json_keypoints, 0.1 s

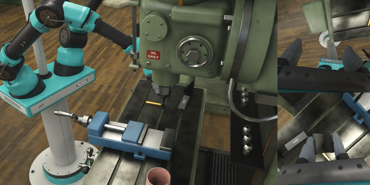R 773 37 118, 59 -19 -78, -21 -97 7, 40. L 666 283 237, 0 0 -100, 0 -100 0, 94. Camera 1250 -742 726, -50 65 -57, 79 61 0
{"right": {"points": [702.0, 59.8, 212.0, 779.6, 66.4, 115.9, 767.0, 8.1, 120.3]}, "left": {"points": [665.6, 283.0, 357.0, 665.6, 225.9, 237.1, 665.5, 339.9, 237.0]}}

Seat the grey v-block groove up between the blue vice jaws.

{"right": {"points": [656.0, 38.8, 230.7, 723.7, 53.0, 129.5, 722.1, 3.3, 133.8]}, "left": {"points": [665.5, 282.8, 357.1, 665.6, 225.8, 237.1, 665.6, 339.8, 237.0]}}
